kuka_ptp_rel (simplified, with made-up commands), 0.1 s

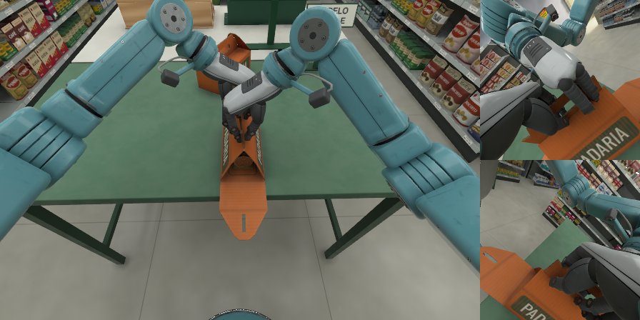R joints 70 12 -42 91 74 -94 -30, 505 -7 129, 0 0 -100, -1 100 0, 1, tips 17 39 125, 22 54 127, 3 55 127. L joints 81 14 -53 71 88 -79 -42, 571 -4 132, 0 -10 -99, -1 99 -10, 0, tips 16 -41 123, 22 -54 125, 4 -55 124. Torso joints 221. Base. Head 0 53. Camera 180 0 466, 61 0 -79, 0 -100 0

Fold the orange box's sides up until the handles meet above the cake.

R: GRIP(2.8)
R: SET_thumb({thumb_x -0.1, thumb_y -1.3, thumb_z -0.4})
R: SET_index({index_x 0.1, index_y 1.4, index_z -0.5})
